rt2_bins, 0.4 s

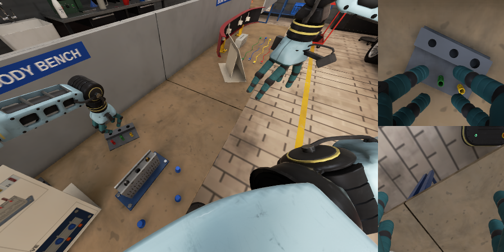R 314 -420 328, 0 0 -100, 0 100 0, 112, tips 19 -66 131, 19 66 131, -19 66 131, -19 -66 131. L 594 126 113, 18 11 -98, 51 -86 0, 25, tips 19 20 131, 19 -21 131, -19 -20 131, -19 20 131. Base. Camera 120 -35 569, 55 -27 -79, -45 -90 0

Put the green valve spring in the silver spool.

0 128 128 128 128 128 128 0 128 128 128 128 128 128 128 128 128 128 128 128 127 128 112 128 128 128 198 128 128 128 128 128 128 128 128 128 128 128 128 128 128 128
